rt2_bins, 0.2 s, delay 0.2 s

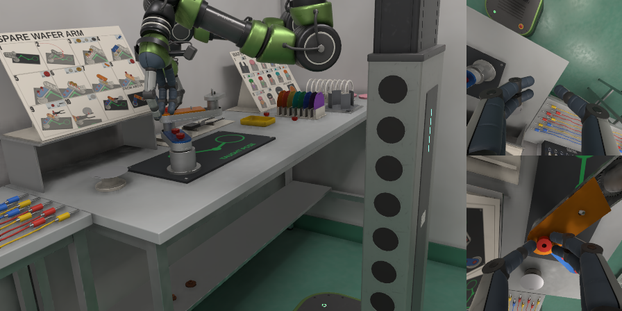R 530 162 162, -2 -1 -100, -95 -32 2, 21, tips 0 -21 145, 12 17 146, -12 18 146. L 262 461 229, 0 -1 -100, -37 93 -1, 31, tips 0 25 145, 12 -24 146, -12 -24 146. Base. Camera -381 1113 403, 55 -78 -30, -82 -56 -6

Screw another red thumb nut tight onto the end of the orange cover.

0 129 128 128 129 127 130 215 128 128 128 128 128 128 128 128 128 128 128 128 128 128 128 192 128 128 128 128 128 128 128 128 128 128 128 128
